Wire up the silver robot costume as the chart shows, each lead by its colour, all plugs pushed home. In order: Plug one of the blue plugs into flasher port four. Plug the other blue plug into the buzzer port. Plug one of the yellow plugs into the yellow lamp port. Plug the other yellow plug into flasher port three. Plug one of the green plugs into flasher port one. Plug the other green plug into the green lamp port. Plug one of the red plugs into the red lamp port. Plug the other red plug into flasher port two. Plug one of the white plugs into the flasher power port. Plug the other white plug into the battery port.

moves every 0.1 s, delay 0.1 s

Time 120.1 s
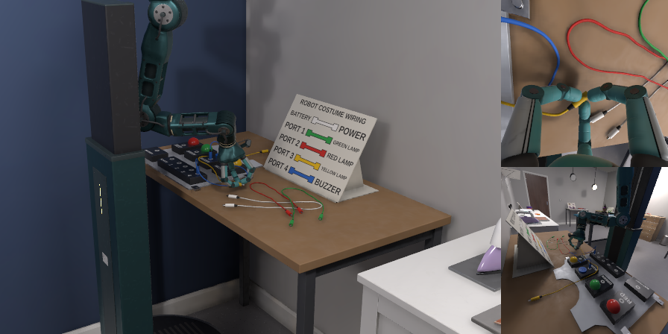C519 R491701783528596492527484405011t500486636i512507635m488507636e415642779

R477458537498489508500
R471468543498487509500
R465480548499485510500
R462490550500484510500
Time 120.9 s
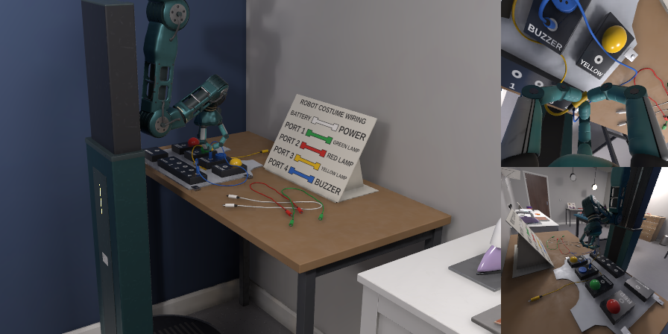C519 R463683819507600494565491425011t500486636i512507635m488507636e424643765

R459500550501484510500
R461506551501484510500
R467515548500485510500
R474523544499487509500
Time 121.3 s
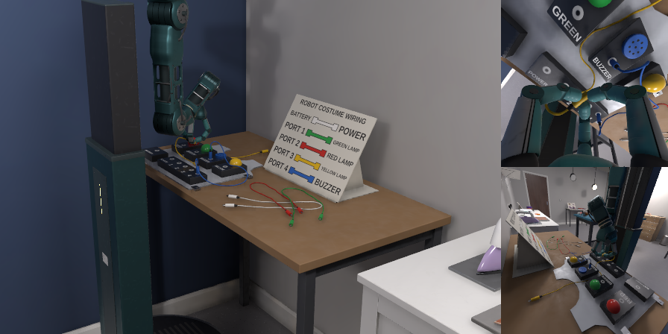C519 R446684840496600494582500442011t500486636i512507635m488507636e435645774

R482525534500490507500
R488523523500493505500
R493518513501496504500
R497511508501497502500
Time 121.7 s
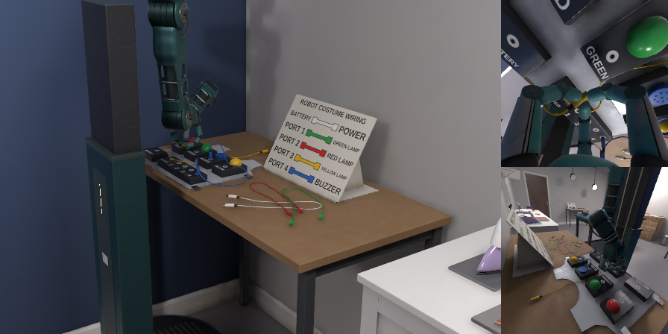C519 R438694852488599491589507454011t500486636i512507635m488507636e440644787

R499506504
R499503502t500502499i498499499m503497498
R499501501500500501500m503497498
R500500500m503497498
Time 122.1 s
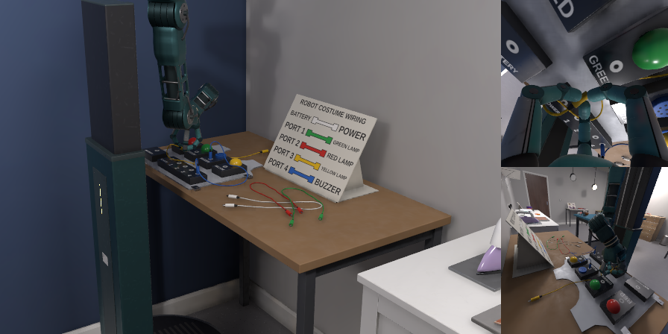C519 R438696854487599491589508455011t500486636i512507636m488507636e440644788

Rm503497498
hold
R500501500i497498498m504497497
R501505500t500504497i495497496m506495495
R502510500m506495495
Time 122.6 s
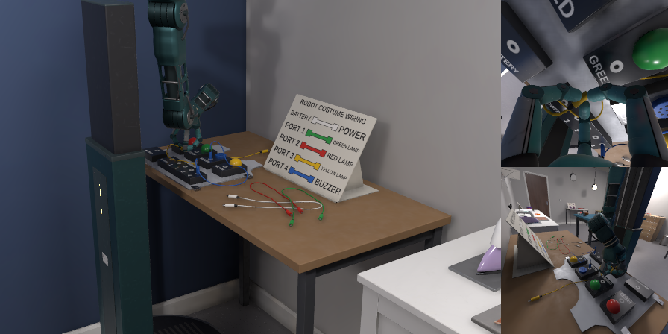C519 R438696854487599491589508455011t500486636i512507636m488507636e440644788

R504511502m506495495
R506510503500501500500m506495495
R507505504501501499500m506495495
R508501505m506495495
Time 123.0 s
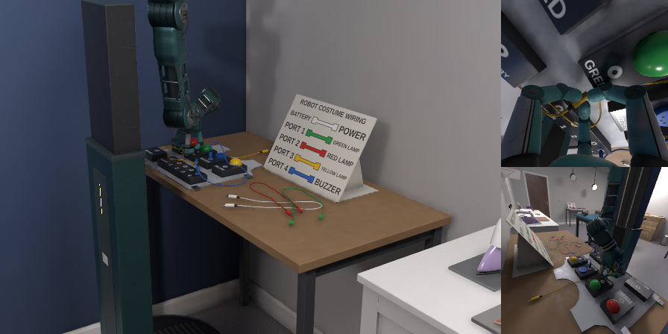C519 R440700854487599491589508455011t500486636i512507635m488507636e441644789

R509497506502500497500t500505497i496497497m507495495
R509496506503500495500i496497497m508494494
R509496507505500493500t500506496i496498497m509493493
R508496506506500491500t500507496i497498498m509493493
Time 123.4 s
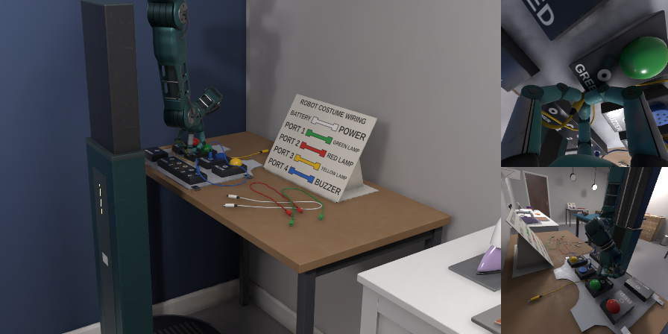C519 R443700856490599494589506455008t500486636i507504632m488507636e441644790

R505493503505500493500t500507495m509493492
R503489502503501495500m510493492
R504485497502503498500i497498497m510493492
R505483490501505499500m509493492
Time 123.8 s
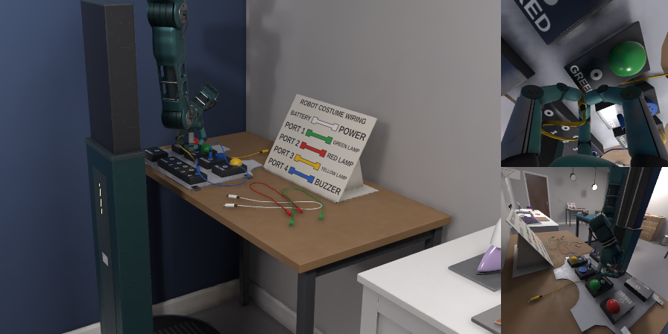C519 R445697857500600500589500455007t500486636i507504632m488507636e440644787

R508482478502510499500t500505497i500499500m506495495
R512482468502516498500m506495495
R514484462502520498500m506494495
R516486462502521498500t500506496i498499498m507494494
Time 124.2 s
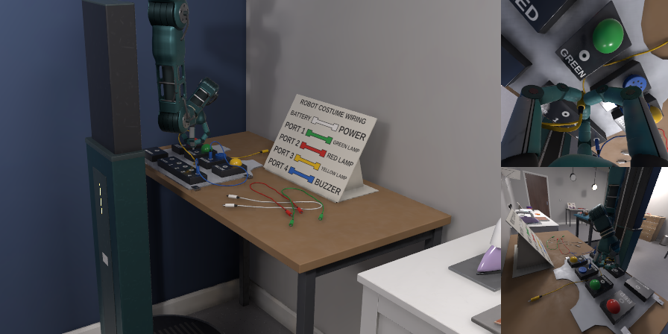C519 R449689847502600503580500439007t500486636i507504632m488507636e435645774

R522493465501523499500i497498498m508493493
R528500470500524500500t500507496m509493493
R533506474499524501500i497498498m509493493
R535510477499524501500m509493493
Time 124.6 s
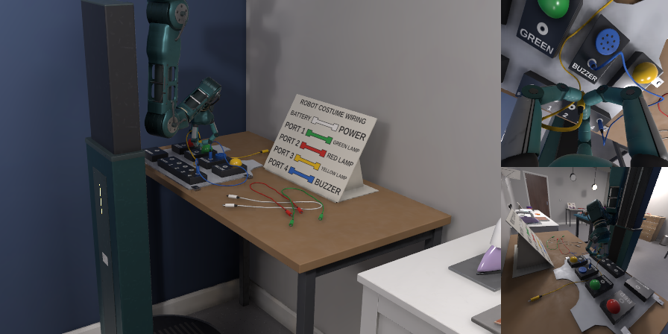C519 R457686835503600504559501419007t500486636i507504632m488507636e429644765

R535511479498523501500m509493493
R533511480498520501500m509493493
R527510484498516501500m509493493
R520509488499512501500m509493493
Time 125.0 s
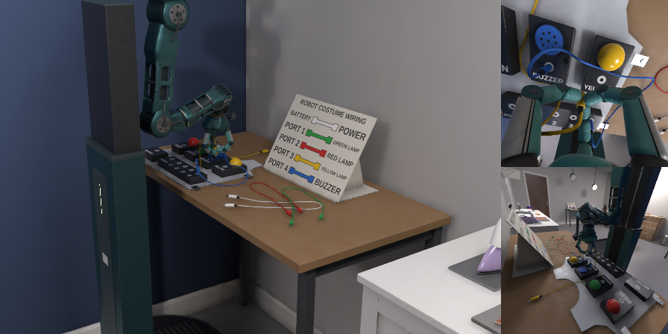C519 R471690825502600502529501404007t500486636i507504632m488507636e425644767

R513507493499508501500m509493493
R508505496499504500500t500504497i500499499m506495495
R504503498m506495495
R502501499500501499500m506495495
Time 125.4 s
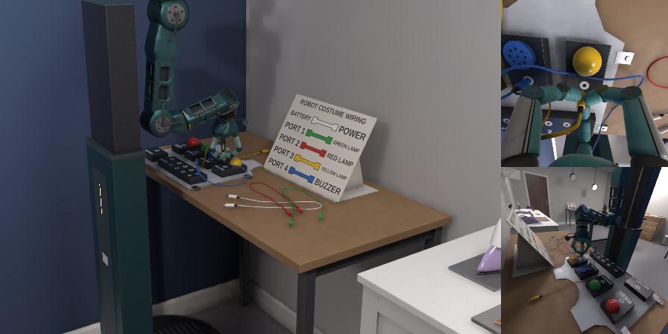C519 R478693822500600500516500401007t500486636i507504632m488507636e425644769

Rm506495495
Rm506495496
Rm506495496
Rm506495496
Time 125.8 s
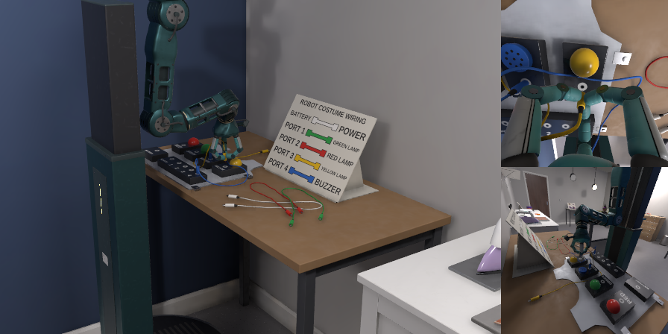C519 R478693821501600500515500401007t500486636i507504631m488507636e425644769

Ri500499500m506495496
Ri500499500m506495496
Ri500499500m506495496
Ri499499499m505495495
R500501500500500501500i499499499m505495495
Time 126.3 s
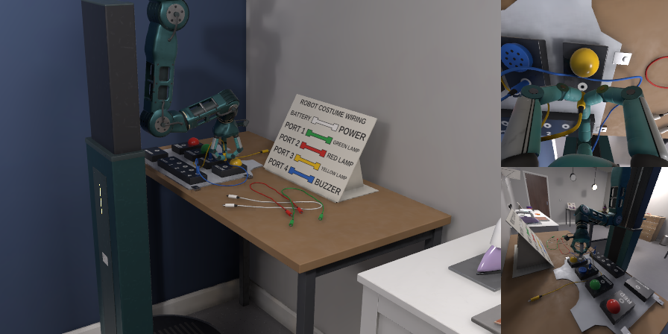C519 R478693821501600500516500401007t500486636i507504632m488507636e425644769

R500503500499500503500i499499499m505495495
R501505500498500505500i500499500m506495496
R501506500497500507500i500499500m506495496
R502507501498500507500i500498500m506495496
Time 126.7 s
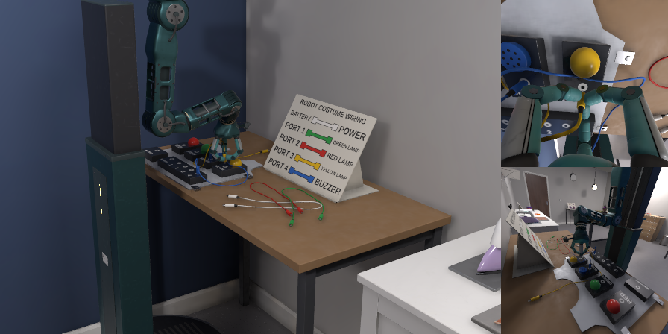C519 R478695821494600498516499401007t500486636i507504632m488507636e428645771

R501507500499500505500i499498499m506495495
R500506500i499498499m506495495
R499505500i499498499m506495495
R499504500i500498500m505495496
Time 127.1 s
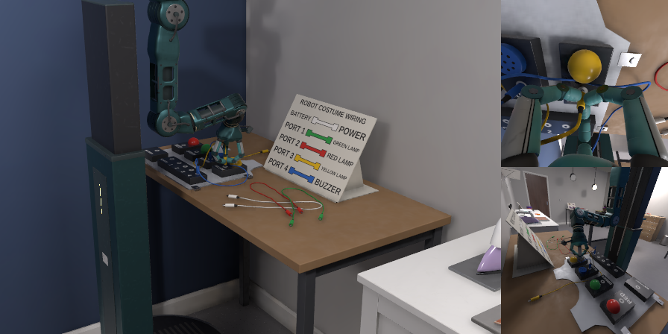C519 R478698821490599497516499401007t500486636i507504632m488507636e430645772

R500505500t500505497i499498499m506495495
R500506500t500506497i498497498m507494495
Ri496496497m508494494
Rt500506497i496496497m508494494
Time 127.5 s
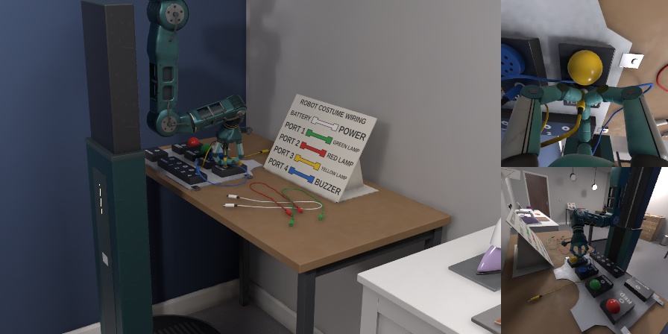C519 R478699821490599497516499401007t500486635i507504632m488507636e430645772

Ri496496497m508494494
Ri496496497m508494494
Rt500508496i495495495m510493493
R501505499500500501500t500511494i491493492m514491489
R501506499501500503500t500511493i491493491m514491488
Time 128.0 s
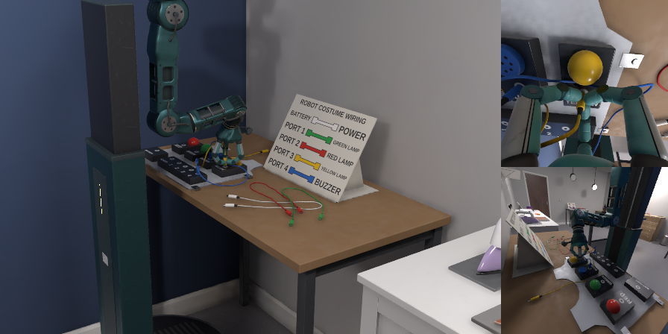C519 R478699822490599497516499401007t500486635i507504632m488507636e430645772

R502507498i491493491m515491488
R501509499i491493492m515491489
R501510499500500500500t500512492i491495494m516491487
R501511499
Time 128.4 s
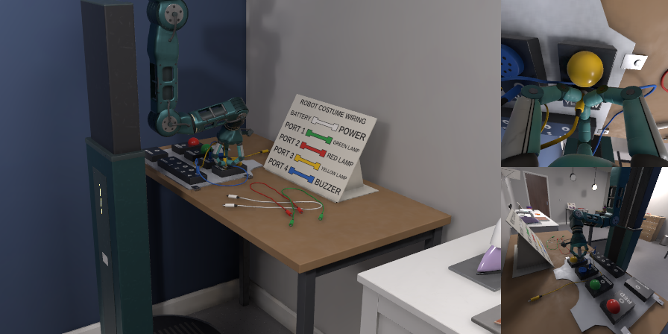C519 R478700821487599499516501401007t500486635i506504629m488507636e431645773

hold
R501507499
hold
hold
R501504499t500511493i493496497m515491489
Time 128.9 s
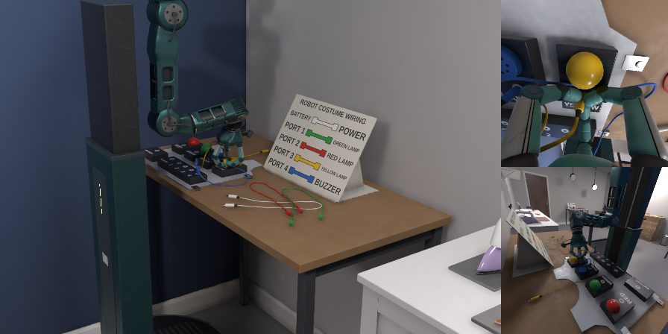C519 R478701821487599499516502401007t500486635i506504630m488507635e431645773

R500501500t500506497i499499502m508495495
R500501500t500499500i506504505m500500499
Rt500496501i509505506m496502501
Ri510506505
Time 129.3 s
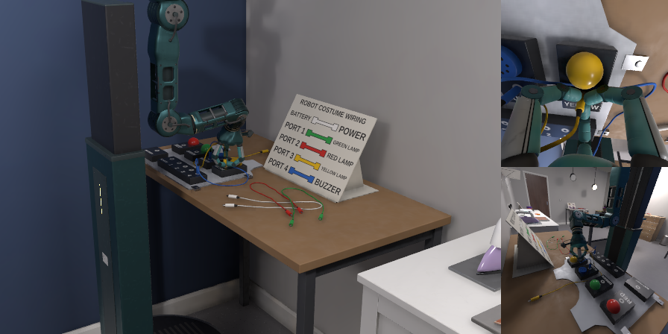C519 R478701821487599499516501401009t500485635i509505633m488507636e431645773

Rt500496501i508505504m496502501
Rt500498500i508504504m498501500
Rt500499500
Rt500501500i506503504m501500500
hold
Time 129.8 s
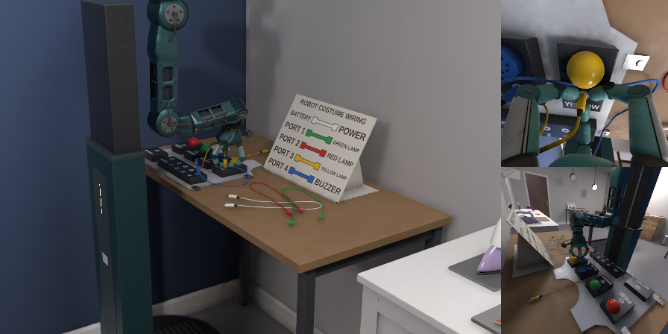C519 R478701821487599499516501401020t500481636i515509636m484509636e431645773

hold
R501494500t500497500i508505503m498501500
R501485500t500497500
R501471500i504502501
R501461501500498500500i498499498
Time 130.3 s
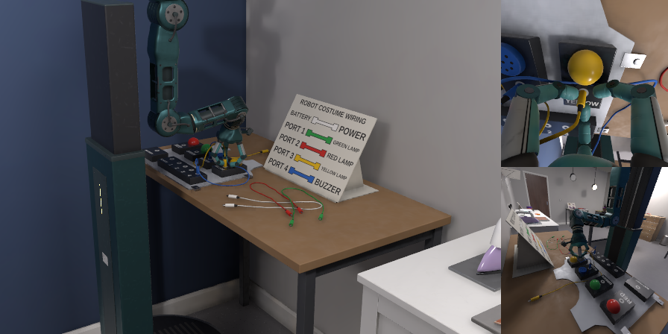C519 R478696821487599499516501401027t500480636i522513639m483510637e431645773

R504465509500487495500i496498498
R508476517500475489500i496498498
R510486522500469487500
R511492522500469487500
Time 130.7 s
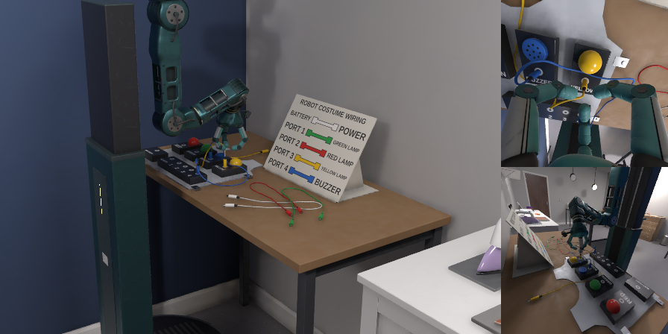C519 R480684825496600497533499406026t500479636i519511637m482510637e436645776

R510497522500469487500
R510501522500468487500
R510504522501468487500
R509506521501468487500
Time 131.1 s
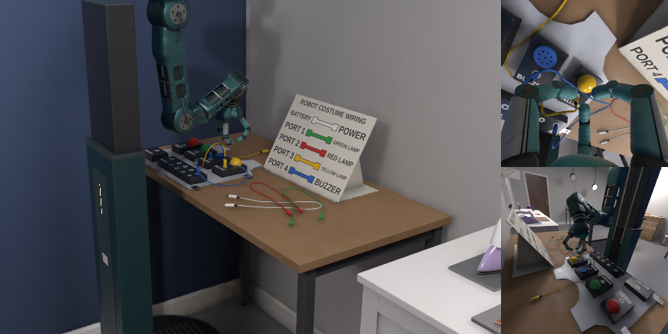C519 R486683836518598501575487435025t500479636i518510636m482510637e442645782

R509507521501468487500
R509507521500468486500
R510507520500469486500
R509508519500469487500
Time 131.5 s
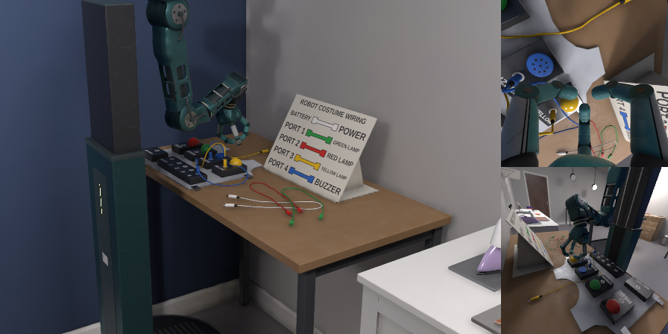C519 R490685844533594512591472469025t500479636i518510636m482510637e444644784

R509507519499468487500
R509506518499468487500
R508504518498468488500
R509503517497468488500
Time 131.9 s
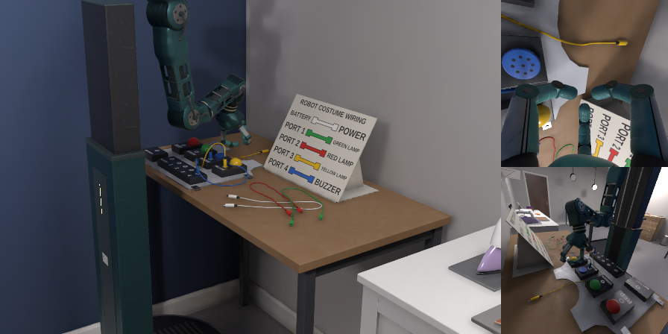C519 R494688852540587529588455512025t500479636i518510636m482510637e446644787

R509501517496467488500
R509500516495467489500
R510497515495468489500
R510496515494468489500
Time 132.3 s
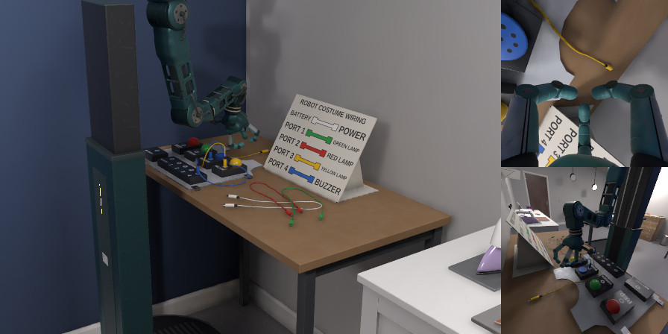C519 R498688860537582544560443556025t500479636i518510636m482510637e449642793

R509495515493468489500
R509494514492468490500
R509493513492468490500
R510492513492468490500
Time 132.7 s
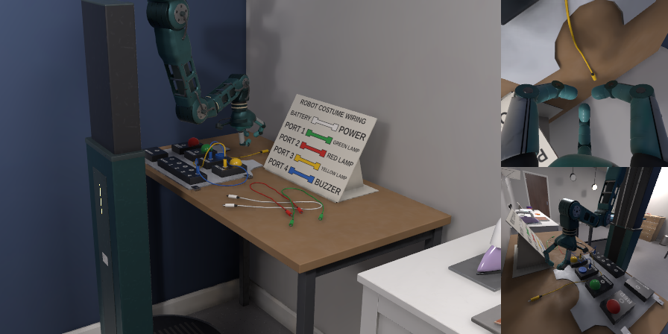C519 R501686866528582551524443579025t500479636i518510636m482510637e452641798

R510492513491468489500
R510492513491468489500
R509492513491469489500
R509491513491469488500
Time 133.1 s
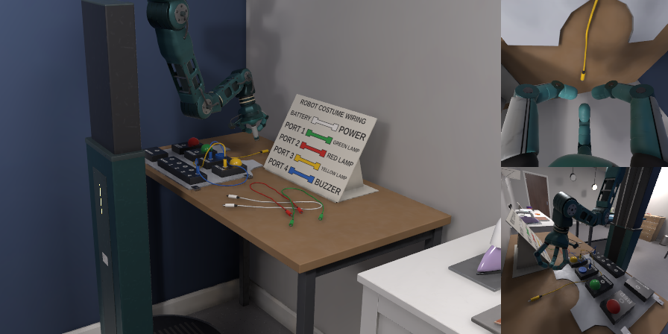C519 R505683871516585551476453585025t500479636i518510636m482510637e455638804

R509491513491469488500
R510492513491469488500
R510493513491469488500
R510493514491469488500
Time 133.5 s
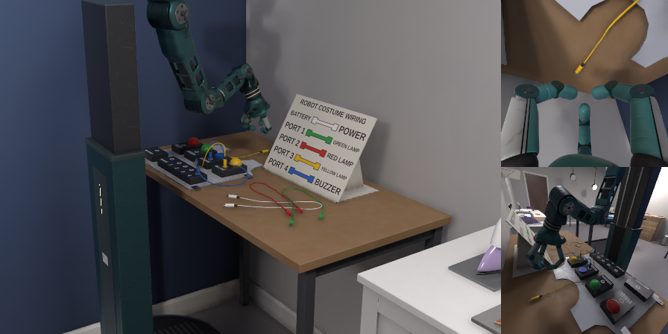C519 R510679878508590544429474566025t500479636i518510636m482510637e458635810

R510494514491470487500
R510494514490470487500
R510495513490470486500
R511495513491470486500
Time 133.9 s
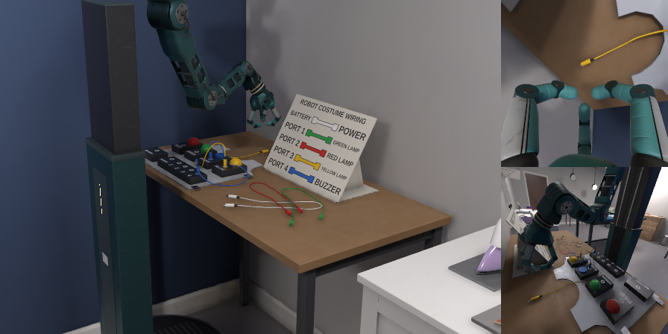C519 R513677882507593535406494535025t500479636i518510636m482510637e459633813

R512497513490470487500
R512498513490470487500
R513499514491470486500
R512501513491471486500
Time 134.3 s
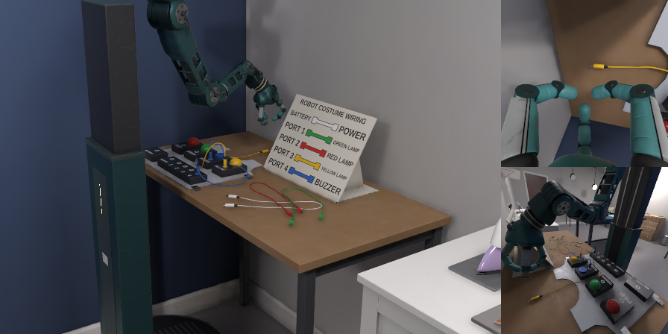C519 R519676888512596525402515490025t500479636i518510636m482510637e460631816

R512501513491473486500
R510501512492476487500
R507500508495483491500
R504500503498491496500
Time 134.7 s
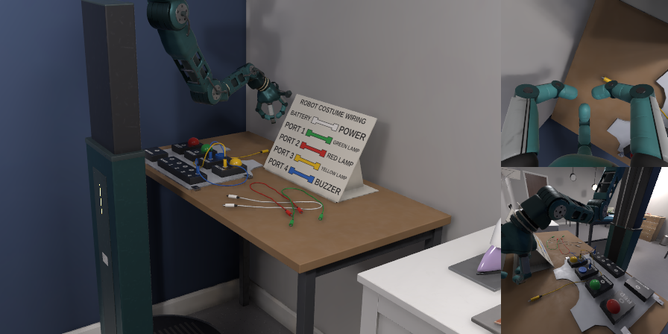C519 R524676894523595518420530448025t500479636i518510636m482510637e462630818

hold
hold
R499500500500500500500
hold
